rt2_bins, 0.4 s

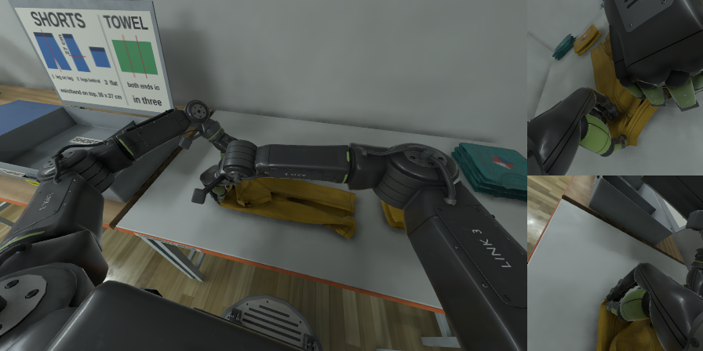R 363 237 26, 0 -1 -100, 36 93 -1, 0, tips 15 38 125, 21 52 126, 7 53 127, -13 48 122, -28 49 109. L 486 226 17, 0 -4 -100, 1 100 -4, 32, tips 15 -23 124, 21 -70 126, 4 -71 125, -13 -70 122, -28 -72 109. Base. Camera 98 24 459, 65 18 -73, 27 -96 0

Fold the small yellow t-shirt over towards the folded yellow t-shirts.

0 128 128 128 128 128 128 255 128 128 128 128 128 128 128 128 128 128 128 128 128 128 128 128 128 128 128 128 128 203 128 125 128 128 133 127 128 132 128 128 133 128 129 133 128 128 128 128
